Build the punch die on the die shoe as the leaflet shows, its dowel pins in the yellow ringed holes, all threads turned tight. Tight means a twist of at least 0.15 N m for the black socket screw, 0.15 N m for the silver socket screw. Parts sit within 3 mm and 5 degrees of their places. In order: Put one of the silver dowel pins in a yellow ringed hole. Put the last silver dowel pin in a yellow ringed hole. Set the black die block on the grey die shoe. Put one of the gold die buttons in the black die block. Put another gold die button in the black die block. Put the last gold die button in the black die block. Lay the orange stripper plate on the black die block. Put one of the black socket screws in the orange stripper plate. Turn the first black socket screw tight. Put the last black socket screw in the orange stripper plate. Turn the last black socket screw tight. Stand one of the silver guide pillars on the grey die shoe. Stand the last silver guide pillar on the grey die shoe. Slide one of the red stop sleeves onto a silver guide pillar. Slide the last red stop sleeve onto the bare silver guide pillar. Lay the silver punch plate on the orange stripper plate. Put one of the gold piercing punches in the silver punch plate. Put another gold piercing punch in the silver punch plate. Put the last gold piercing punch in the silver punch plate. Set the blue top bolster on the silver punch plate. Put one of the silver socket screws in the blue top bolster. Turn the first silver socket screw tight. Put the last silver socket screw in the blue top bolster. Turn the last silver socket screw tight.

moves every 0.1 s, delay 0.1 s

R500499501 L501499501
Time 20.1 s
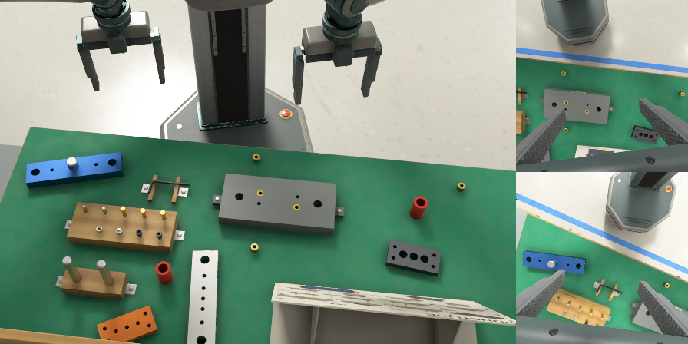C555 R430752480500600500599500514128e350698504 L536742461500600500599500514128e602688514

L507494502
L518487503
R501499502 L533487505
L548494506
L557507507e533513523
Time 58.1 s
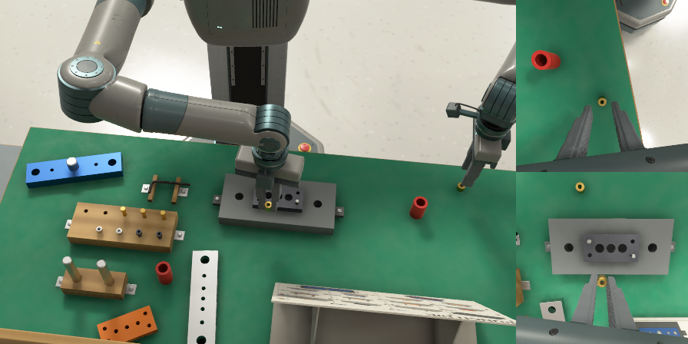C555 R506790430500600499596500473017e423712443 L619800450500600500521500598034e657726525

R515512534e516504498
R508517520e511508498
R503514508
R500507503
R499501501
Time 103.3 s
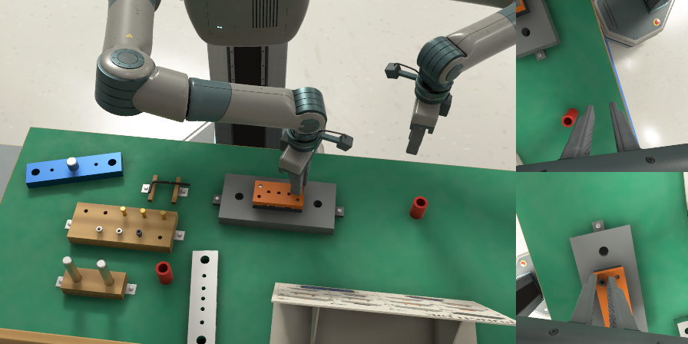C555 R522796441500600500483500401019e439710443 L586782459500600500529500596028e652718511

R499500501500429500500
R499499501500429500500
R499499501500429500500
R499499501500428500500
R499499501500429500500
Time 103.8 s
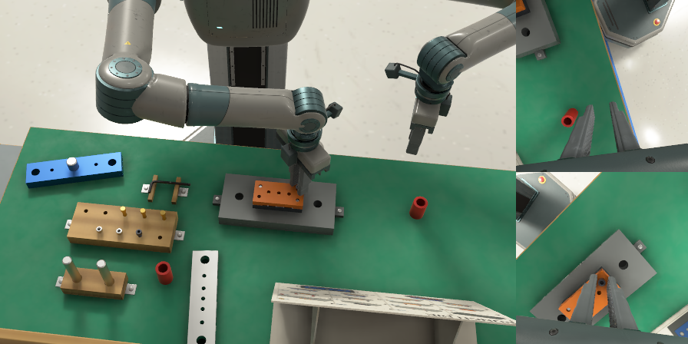C555 R522796441500600500570500428019e438714442 L586782459500600500529500596028e652718511

R499499501500429500500
R499500501500429500500e501507499
R499499501500428500500
R499499501500428500500
R499499501500429500500
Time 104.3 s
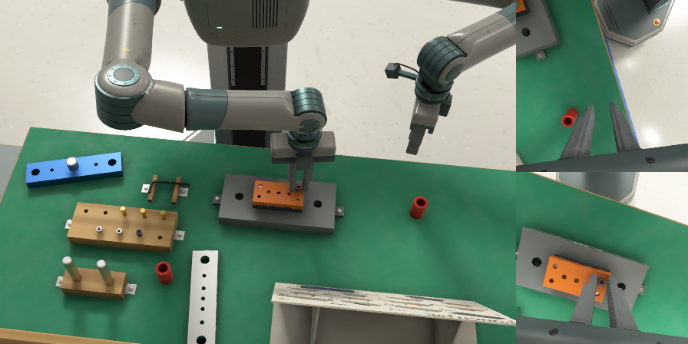C555 R522796441500600500597500524019e437717442 L586782459500600500529500596028e652718511

R499499501500429500500
R499499501500429500500
R499499501500432500500
R499499501499452500500
R499499501499478500481
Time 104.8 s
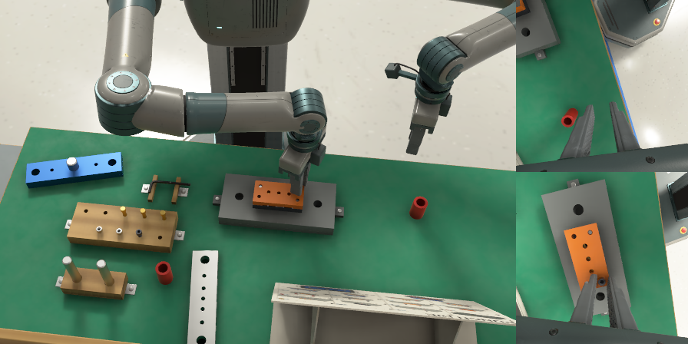C555 R522796441500600500534500594019e437721442 L586782459500600500529500596028e652718511

R499499501500514500500e502498500
R499499501500543500500
R499499501500562500500
R499500501500570500500
R499500501500571500500e502494501
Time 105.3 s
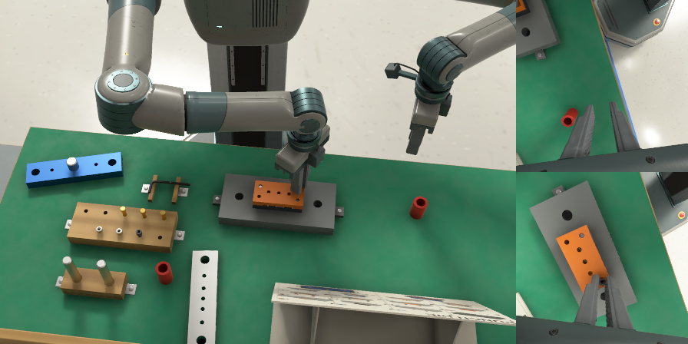C555 R522796441500600500584500555012e437719442 L586782459500600500529500596028e652717511

R499500501500572500500
R499500502500571500500
R500500502500572500500
R500500502500571500500e503492501
R500500502500571500500
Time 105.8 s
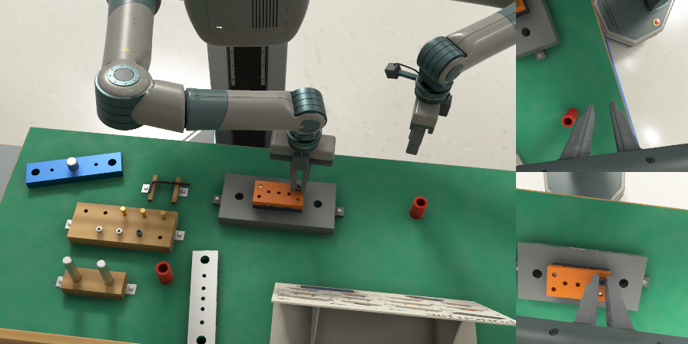C555 R521796441500600500593500464012e437716442 L585782459500600500529500596028e652718511

R500500501500571500500
R500499501500572500500
R500499501500572500500e503491502
R500499501500572500500
R500499501500571500500
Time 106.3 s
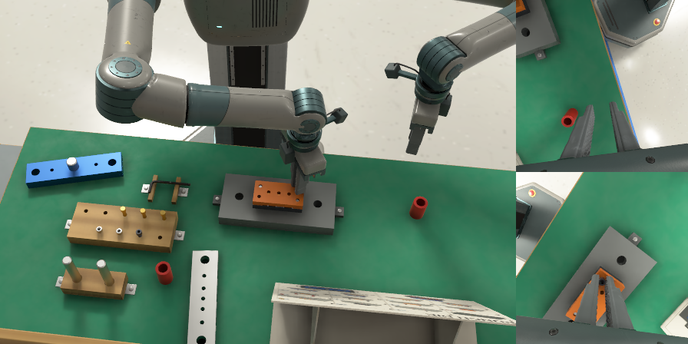C555 R521796441500600500516500401012e438712443 L586782459500600500529500596028e652718511

R500499501500571499500
R500499501499571499500e504487503
R500499501499571500500
R500500501500571500500
R500500501500572500500
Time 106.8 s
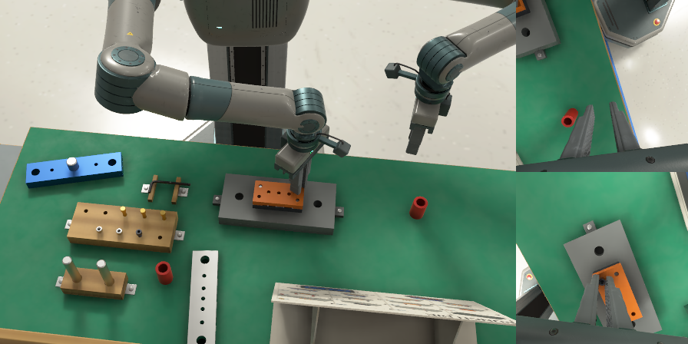C555 R521796441500600500423500436012e439706444 L586782459500600500529500596028e652718511

R500499501499572500500
R500499501499572500500
R500499500499571500500e507484505
R500499500500571500500
R500499500500571500500
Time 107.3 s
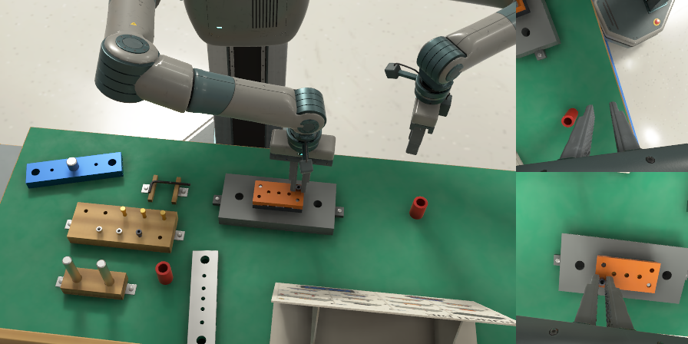C555 R522796441500600500406500535012e441700446 L586782459500600500529500596028e652718511

R500499500500568500500
R499499500499548500500
R499499500499526500500
hold
R499499501500502500500
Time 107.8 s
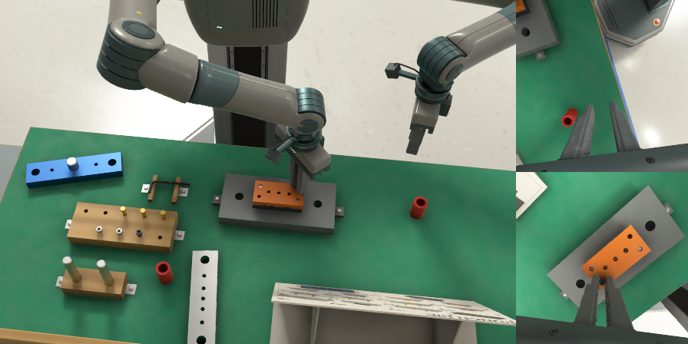C555 R522796441500600500445500584012e443696447 L586782459500600500529500596028e652718511

hold
hold
R499499501500477500510
R499499500500453500507
R499500500500435500500
R499500501500430500500
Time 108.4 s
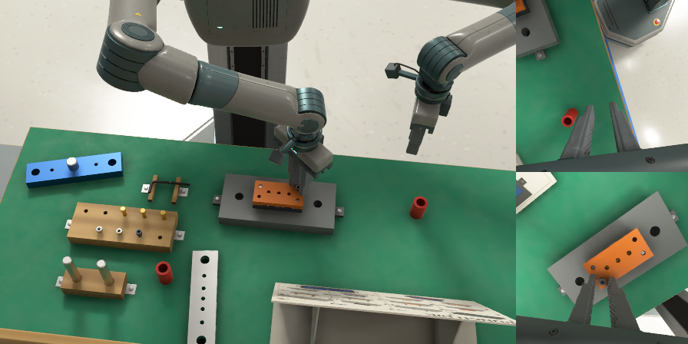C555 R522796441500600500422500563019e442699446 L586782459500600500529500596028e652718511

R499500501500429500500e497516495
R499499502500429500500
R499499501500429500500
R499499501500429500500
R499499501500429500500
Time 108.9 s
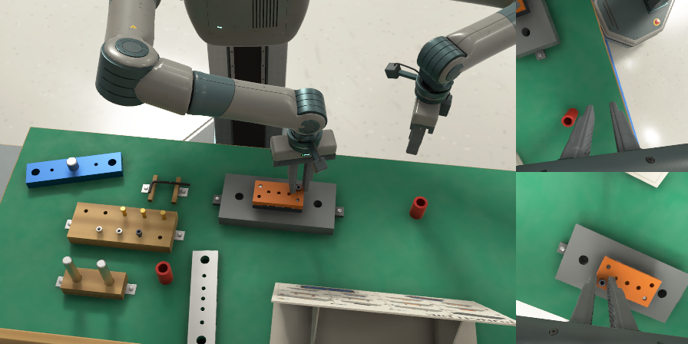C555 R522796441500600500406500465019e440706444 L586782459500600500529500596028e652718511

R499499501500428499500
R499500501500428499500
R499499501500428500500e498511498
R499500501500429500500
R500499501500429500500
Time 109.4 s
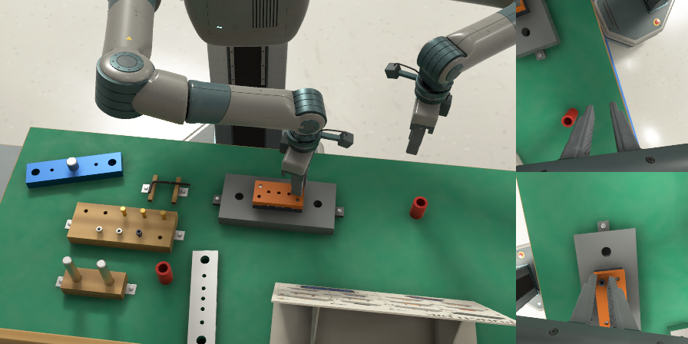C555 R522796441500600500483500401019e438711443 L586782459500600500529500596028e652718511

R499499501500429500500
R499499501500429500500
R499499501500429500500
R499499501500429500500e500507499
R499499501500428500500
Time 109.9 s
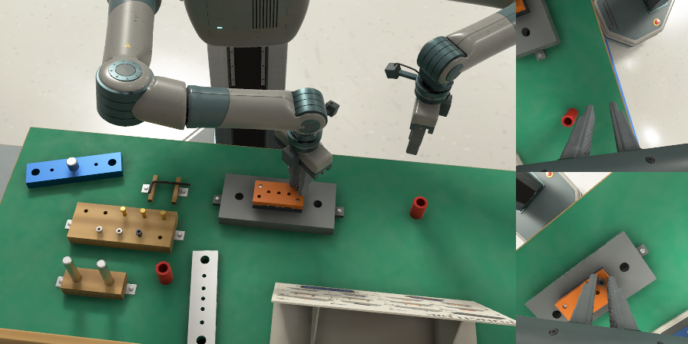C555 R522796441500600500583500444019e438716442 L586782459500600500529500596028e652718511

R499499501500428500500
R499499501500428500500
R499499501500429500500
R499499501500429500500
R499499501500429500500
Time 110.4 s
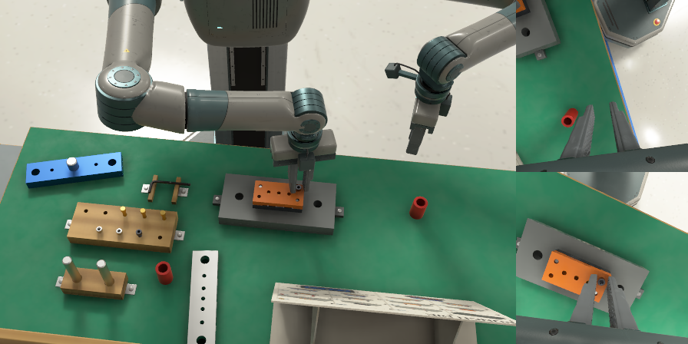C555 R522796441500600500594500534019e437719442 L586782459500600500529500596028e652718511

R499499501500429500500e501507499
R499499501500432500500
R499499501500452500500
R499500501500478500481
R499500501500514500500
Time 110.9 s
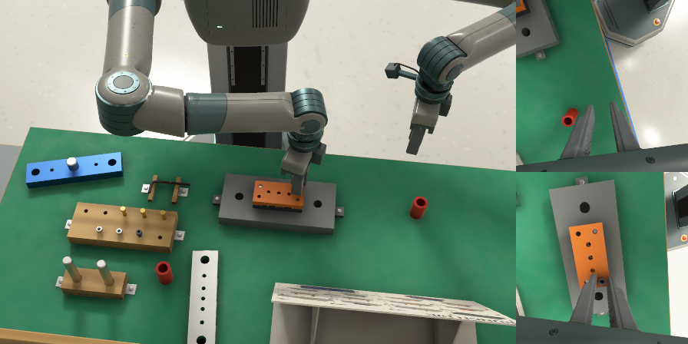C555 R522796441500600500531500595019e437721441 L586782459500600500529500596028e652717511

R499499501499543500500
R499499501499562500500e502493501
R499499501499570500500
R499499501500571500500
R499499501500572500500
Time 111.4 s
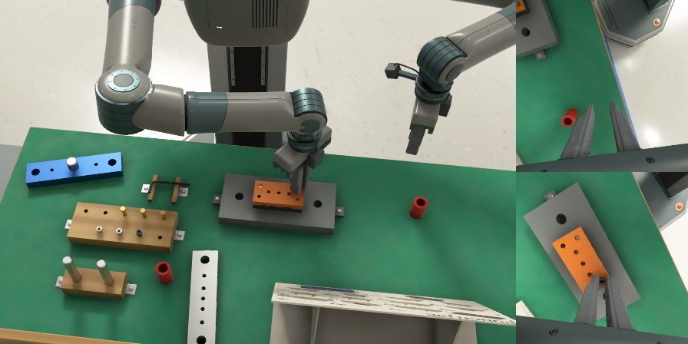C555 R522796440500600500589500546012e437719442 L586782459500600500529500596028e652718511

R499499502500571500500
R500499502500572500500e503492501
R500499502500571500500
R500499502500571500500
R500499502500571500500
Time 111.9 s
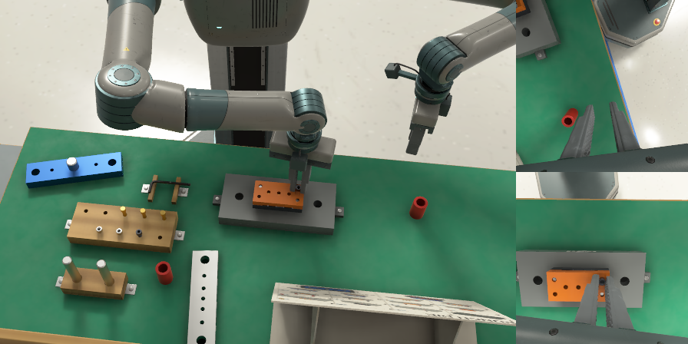C555 R521796440500600500589500455012e438715442 L585782459500600500529500596028e652718511

R500499501500572500500
R500499501500572499500e503490502
R500499501500572499500
R501499501500571499500
R501499501500571500500
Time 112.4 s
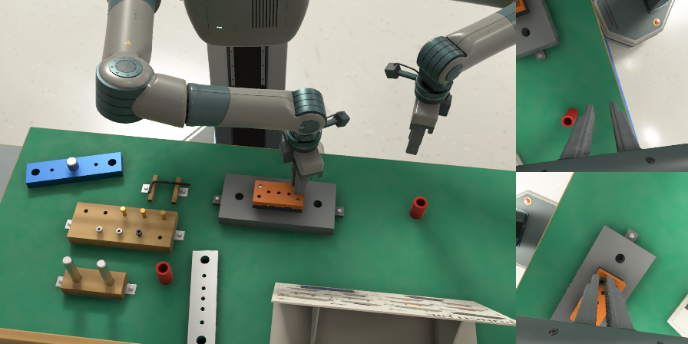C555 R521796441500600500505500400012e438711443 L586782459500600500529500596028e652718512

R501499501499571500500
R501499501499571500500
R500499500499572499500e504487503
R500499500499572499500
R500499500499571500500
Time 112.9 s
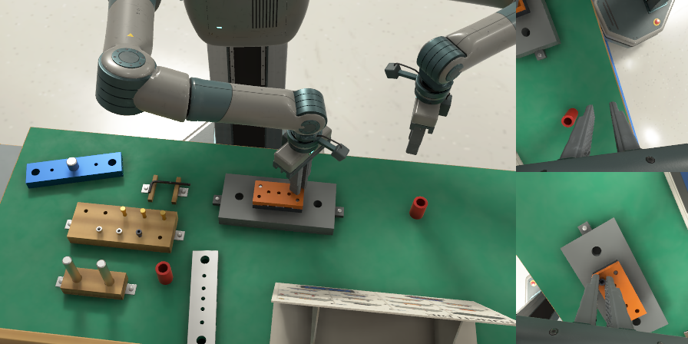C555 R521796441500600500411500454012e440706444 L586782459500600500529500596028e652718511

R500499500499571500500
R500499500499571500500
R500499500499572500500e508484505
R500499500500572500500
R500499500500564500500
